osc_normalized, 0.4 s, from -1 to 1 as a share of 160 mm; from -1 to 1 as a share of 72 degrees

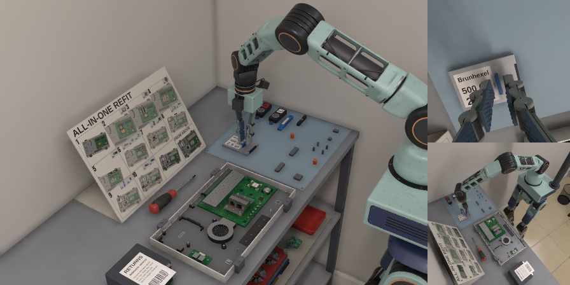R 600 -130 46, 0 -1 -100, -100 4 0, 18. Base. Camera -136 1072 1077, 47 -65 -60, -83 -56 -3

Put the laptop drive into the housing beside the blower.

[-0.004, 0.004, -0.081, 0.000, 0.000, 0.000, 0.74, 0.000, 0.000, 0.000]
